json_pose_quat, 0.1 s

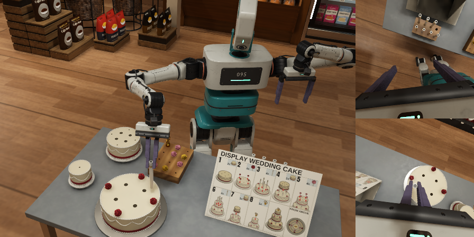R 578 -463 1068, 41 -8 -91, -21 -98 0, 15. L 300 208 1167, 0 0 -100, 0 -100 0, 128. Base. Camera 1524 -502 1979, -80 12 -59, 11 99 4
{"right": {"position": [0.578, -0.463, 1.068], "rotation": [0.021, 0.972, -0.102, 0.211], "gripper": 0.015}, "left": {"position": [0.300, 0.208, 1.167], "rotation": [0.000, 1.000, 0.000, 0.000], "gripper": 0.128}, "base": [0.000, 0.000, 0.000]}

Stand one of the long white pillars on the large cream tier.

{"right": {"position": [0.615, -0.500, 1.067], "rotation": [0.024, 0.971, -0.102, 0.216], "gripper": 0.008}, "left": {"rotation": [0.001, 1.000, 0.000, 0.000]}}
